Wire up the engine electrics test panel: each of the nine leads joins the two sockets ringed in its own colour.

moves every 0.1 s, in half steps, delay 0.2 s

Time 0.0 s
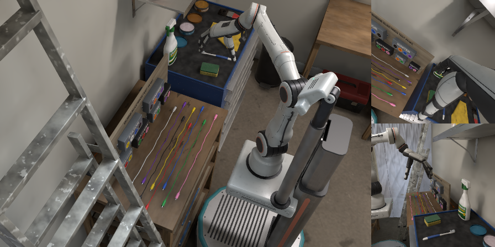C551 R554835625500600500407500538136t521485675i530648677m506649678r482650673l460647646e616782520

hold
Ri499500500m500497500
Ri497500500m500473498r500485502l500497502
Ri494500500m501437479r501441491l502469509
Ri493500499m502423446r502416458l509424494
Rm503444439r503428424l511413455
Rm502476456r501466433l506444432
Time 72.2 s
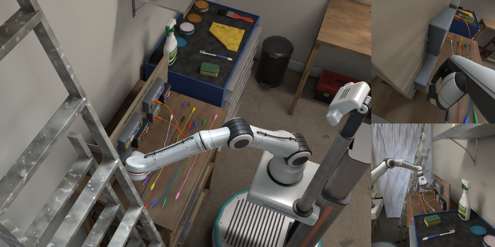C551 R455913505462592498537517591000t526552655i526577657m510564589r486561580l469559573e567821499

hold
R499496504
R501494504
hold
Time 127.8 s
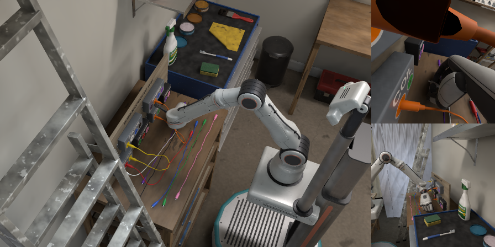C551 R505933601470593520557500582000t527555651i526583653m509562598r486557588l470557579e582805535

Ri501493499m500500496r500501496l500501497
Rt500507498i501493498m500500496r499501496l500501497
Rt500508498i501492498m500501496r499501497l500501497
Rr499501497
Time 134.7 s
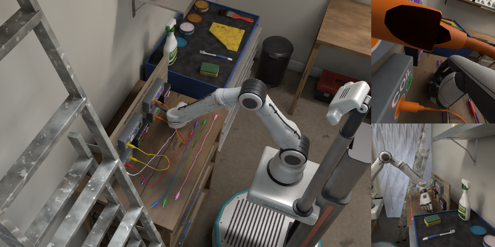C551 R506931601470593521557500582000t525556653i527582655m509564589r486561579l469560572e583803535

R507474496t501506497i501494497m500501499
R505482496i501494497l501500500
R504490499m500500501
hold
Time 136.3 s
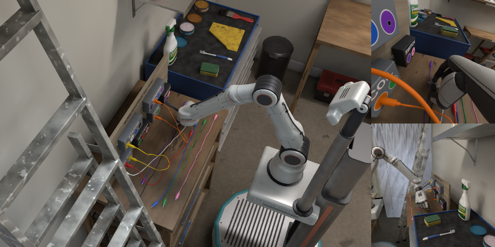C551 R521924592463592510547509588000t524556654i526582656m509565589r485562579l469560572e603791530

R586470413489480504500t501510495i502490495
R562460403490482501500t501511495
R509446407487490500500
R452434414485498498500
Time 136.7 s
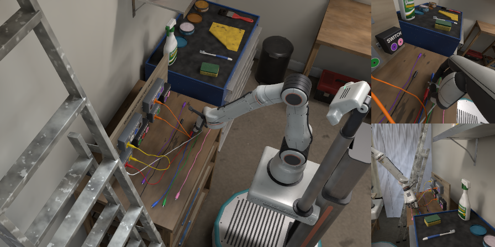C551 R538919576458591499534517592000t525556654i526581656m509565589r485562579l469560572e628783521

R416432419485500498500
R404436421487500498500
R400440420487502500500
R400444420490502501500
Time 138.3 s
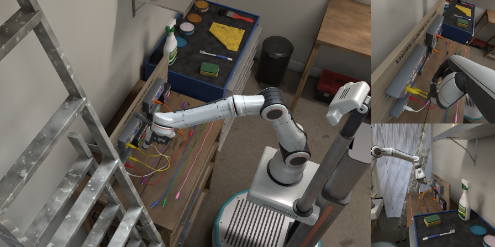C551 R476883526458589483536533587000t524556654i526582656m509565589r485562579l469560572e596793514

Rt500504498
Ri500496498
hold
hold
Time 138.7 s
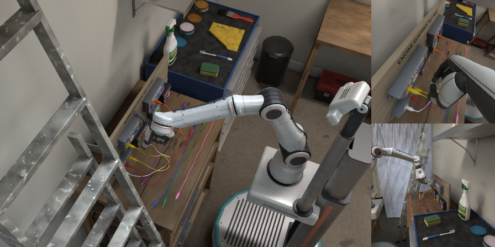C551 R475883526457589483536534587000t524556654i526582656m509565589r485562579l469560572e596793514

hold
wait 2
R481494508499504504500
R462490514500506506500
R460492514
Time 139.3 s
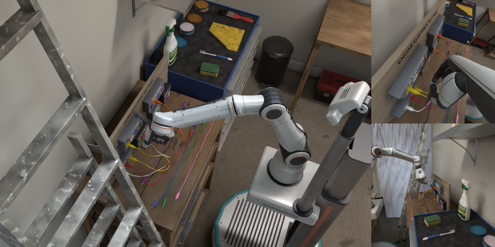C551 R475883526456588483536534587000t524556654i526582656m509565589r485562579l469560572e595794514

R471496513501502502500t501505497i501494497
R478496511t501507497i501493497
R484496509t501508496i501492496
R486496509t501504498i501496498
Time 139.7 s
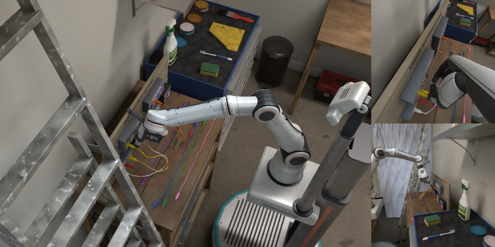C551 R467882528454588485538535586000t524556654i526582656m509565589r485562579l469560572e589797514

R490498507
hold
R499498503t501506497i501494497
Rt501505498i501495498
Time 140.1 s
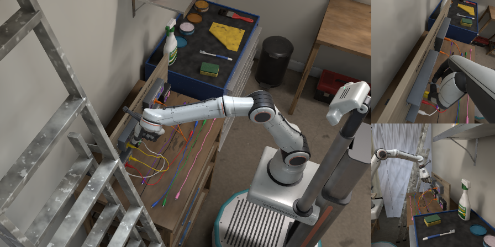C551 R464882530454587485538535586000t523556654i526582656m509565589r485562579l469560572e587799514

Rt501506497i501494497
Rt502507496i501492496
Rt503514493i503486493m500499502r500499502l501499502
R501494504t504522487i504479487
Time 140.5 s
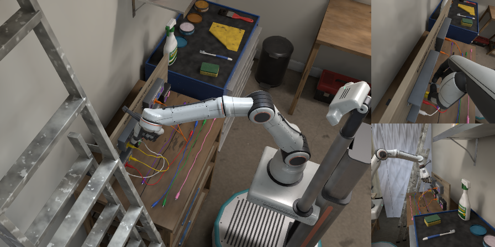C551 R463882530454587485538535586000t523556654i526582656m509565589r485562579l469560572e587799514

Rt505527483i505474483r500499501
R499492503t505527483i504473482m500500499r500500499
R499494503t506527483l500500499
R499500504
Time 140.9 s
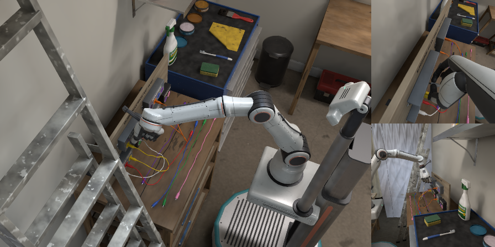C551 R463882530454587485538535586000t523557654i528582657m509564591r485561581l469559573e586799515

R501504504
R501504504
hold
R501496502
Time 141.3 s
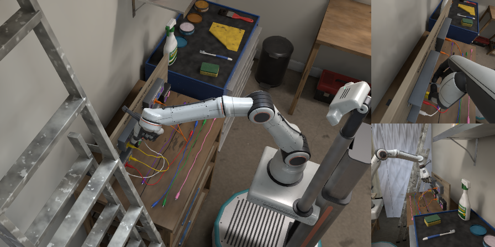C551 R463882530454587485538535586000t522557654i526582657m509564589r486561580l468559572e586799515

hold
R501496502
hold
hold
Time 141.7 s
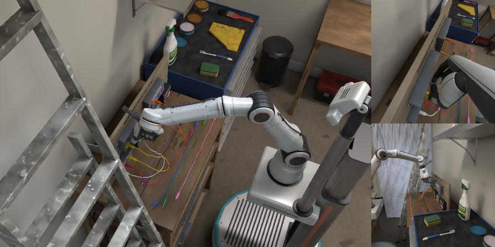C551 R463882530454587485538535586000t522557654i526582657m509564589r486561580l468559572e586799515

R508496500t507524486i505476484r500501499
R513496496t506520489i503479487m500501499l501501499
R517496495t505517492i503482490
R517496495t504512494i502487493m500501498r500501498l500501498
Rt503508496i500491495m500501497r499501497l500501498
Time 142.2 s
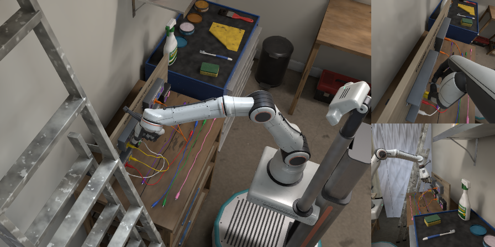C551 R465882529454587485537535586000t524557654i528581657m509565589r486561579l469560572e588798514

Rt503506497i501494497m500500498r499501498l500501499
Rt502505497m500499500r499500500l501500501
Rm500499502r500500501
Ri501495497
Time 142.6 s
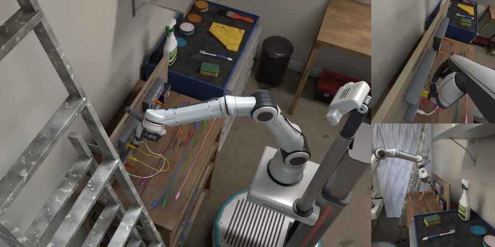C551 R466882529454587485538535586000t524556655i526581657m509565586r485562577l468561570e589797514

R501498504t502509496i502492496m500500503r500499502l501499502
R495500506t503513493i503488493
R493500504m500500501
R493500504t503514493i502487493
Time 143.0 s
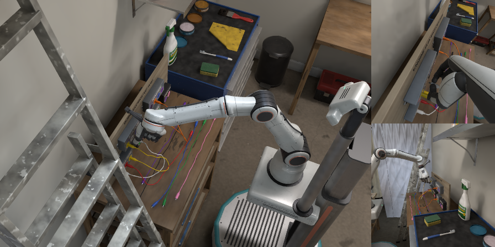C551 R465882529454587485538535586000t525556655i526581656m509564590r485561580l468560572e588798514

R494496506r500500499l501500500
R494496506
R495498504
Rt503516491i502484491
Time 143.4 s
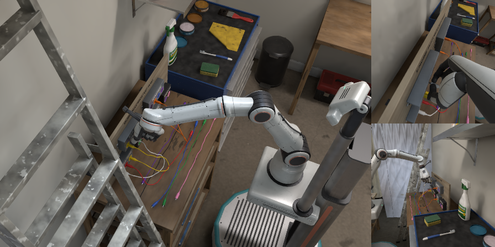C551 R464882530454587485538535586000t524556654i526581656m509564589r485561580l469559572e586799515

Rt504519489i503482489
Rt505522488i505479488
Rt505525486i505477486
Rt506527483i506475483
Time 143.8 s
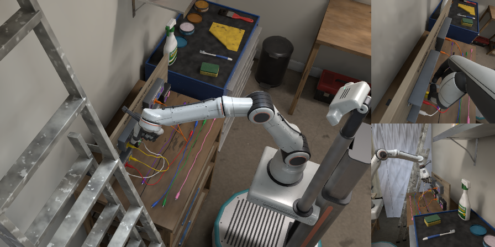C551 R463883530454587485538535586000t524556654i526581656m509564589r486561580l469559572e586799515

Rt506528482i506473482
R499494503
R499492503
R499492503
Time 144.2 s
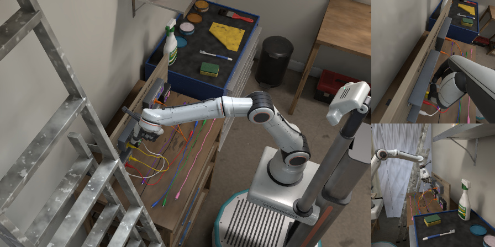C551 R463883530454587485538535586000t524556654i526581657m509564589r486561580l469559572e586799515

hold
R497496505
R498500507
R500500506
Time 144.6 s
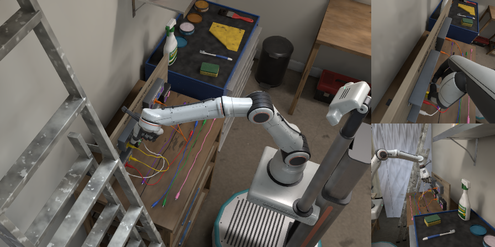C551 R463883530454587485538535586000t524557654i526581657m509564589r486561580l469559572e586799515

R499500504
R499500504499500498500
R497498505497498497500
R497498505497498497500
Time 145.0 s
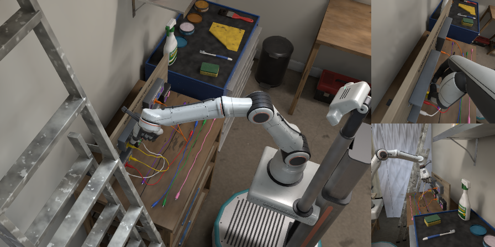C551 R463883530454588485538535586000t523556654i526581657m509564589r486561580l469559572e585800515

R497496505499498496500
R495496506498498494500
R494496506
R488496508499498498500
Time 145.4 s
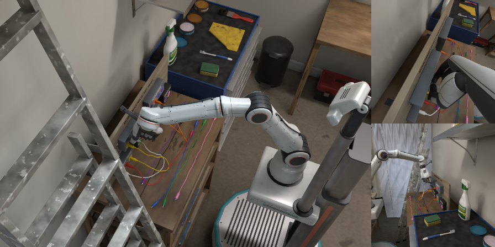C551 R463883530458589483538535586000t523556654i526581657m509564589r486561580l469559572e584801515

R485496511
R485496511
hold
hold
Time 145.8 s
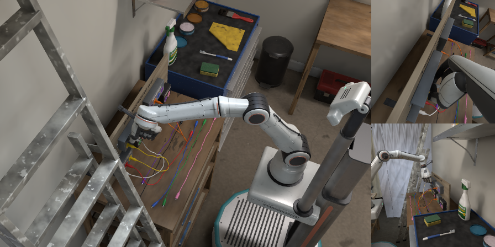C551 R462882530459589482538535586000t523557654i526581657m509564589r486561580l469559572e582802515

R494498506t505521487i505479487
R499498504t501508496i501492496
R503496503t500499500i500501500l500500501
R507498502t500499500l500500501
R513500500501498502500t500498500i500502500l501500500
